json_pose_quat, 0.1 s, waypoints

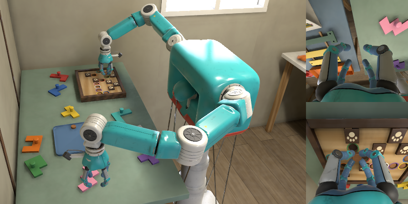R 341 -605 63, 0 0 -100, 74 67 0, 18, tips 0 -16 122, 15 0 122, 0 16 122, -16 0 122. L 577 321 177, 1 1 -100, 52 -85 -1, 45, tips 0 29 123, 29 0 123, 0 -29 123, -29 0 123. Base. Camera 696 1074 993, -31 -77 -55, -94 33 6
{"right": {"position": [0.341, -0.605, 0.063], "rotation": [0.002, -0.404, -0.915, -0.001], "gripper": 0.018, "thumb": [0.000, -0.016, 0.122], "index": [0.015, 0.000, 0.122], "middle": [0.000, 0.016, 0.122], "ring": [-0.016, 0.000, 0.122]}, "left": {"position": [0.577, 0.321, 0.177], "rotation": [0.004, -0.963, -0.270, -0.004], "gripper": 0.045, "thumb": [0.000, 0.029, 0.123], "index": [0.029, 0.000, 0.123], "middle": [0.000, -0.029, 0.123], "ring": [-0.029, 0.000, 0.123]}, "base": [0.000, 0.000, 0.000]}

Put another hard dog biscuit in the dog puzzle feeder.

{"right": {"position": [0.334, -0.617, 0.052], "rotation": [0.002, -0.404, -0.915, 0.000], "gripper": 0.004, "thumb": [0.000, -0.005, 0.117], "index": [-0.003, 0.000, 0.112], "middle": [0.000, -0.002, 0.113], "ring": [0.002, 0.000, 0.113]}, "left": {"gripper": 0.044, "thumb": [0.000, 0.028, 0.123], "index": [0.028, 0.000, 0.123], "ring": [-0.028, 0.000, 0.123]}}
